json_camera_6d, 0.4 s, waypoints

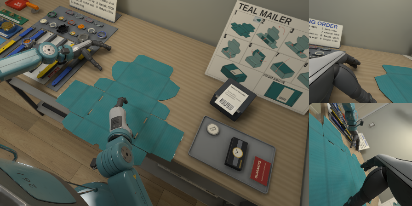R -97 56 662, 20 7 98, -27 -95 13, 96, tips 15 -12 123, 21 106 124, 4 106 125. L -225 -203 851, 79 42 45, -23 88 -42, 96, tips 13 10 123, 21 -106 124, 4 -106 125. Base. Camera 652, 4 -52 -86
{"right": {"position": [-0.097, 0.056, 0.662], "rotation": [-0.942, 0.289, 0.168, -0.270, -0.955, 0.127], "gripper": 0.096, "thumb": [0.015, -0.012, 0.123], "index": [0.021, 0.106, 0.124], "middle": [0.004, 0.106, 0.125]}, "left": {"position": [-0.225, -0.203, 0.851], "rotation": [0.573, -0.230, -0.787, -0.227, 0.878, -0.421], "gripper": 0.096, "thumb": [0.013, 0.010, 0.123], "index": [0.021, -0.106, 0.124], "middle": [0.004, -0.106, 0.125]}, "base": [0.000, 0.000, 0.000]}

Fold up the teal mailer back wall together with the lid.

{"right": {"position": [-0.158, 0.072, 0.650], "rotation": [-0.973, 0.100, 0.208, -0.062, -0.981, 0.184], "gripper": 0.096, "thumb": [0.015, -0.012, 0.123], "index": [0.021, 0.106, 0.124], "middle": [0.004, 0.106, 0.125]}, "left": {"position": [-0.226, -0.203, 0.851], "rotation": [0.574, -0.228, -0.787, -0.225, 0.880, -0.419], "gripper": 0.096, "thumb": [0.016, 0.012, 0.123], "index": [0.021, -0.106, 0.124], "middle": [0.004, -0.106, 0.125]}, "base": [0.000, 0.000, 0.000]}
